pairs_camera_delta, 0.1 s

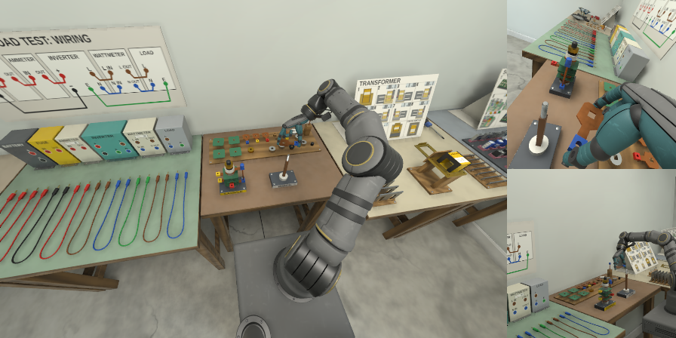R 136 -100 656, -6 87 49, -99 -13 10, 46, tips 13 0 105, 13 79 106, 5 37 53. Base. Head -10 52. Camera 613, 0 -61 -79

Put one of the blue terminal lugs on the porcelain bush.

position x=+7 y=+26 z=-38 rotation rx=-0.5 ry=-7.2 rz=-9.2 grip=-15 thumb thumb_x=+0 thumb_y=+13 thumb_z=+1 index index_x=+0 index_y=-12 index_z=+1 middle middle_x=+0 middle_y=+0 middle_z=+0 | base forward=+0 left=+0 turn_left=+0.0
